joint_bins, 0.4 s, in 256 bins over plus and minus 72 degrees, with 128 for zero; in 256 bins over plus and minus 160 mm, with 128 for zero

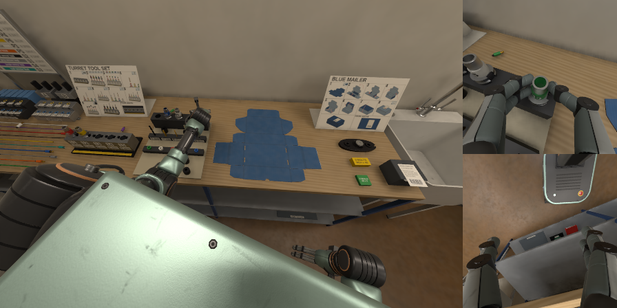R joints -36 10 135 8 -98 -83, 226 -258 47, 1 0 -100, 1 100 0, 126, tips 0 -75 146, 12 74 147, -12 74 147. L joints 18 16 80 -20 -55 135, 660 471 137, 64 51 -57, 62 -79 0, 22, tips 0 20 146, 12 -17 147, -12 -21 147. Torso joints 869. Base. Head 24 57. Camera 116 29 737, 50 23 -84, 41 -91 0

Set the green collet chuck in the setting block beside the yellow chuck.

128 128 128 128 128 128 255 128 128 128 128 128 128 128 128 128 128 128 129 129 127 127 8 128 114 123 128 137 124 128 139 124 128 128 128 128 128 128
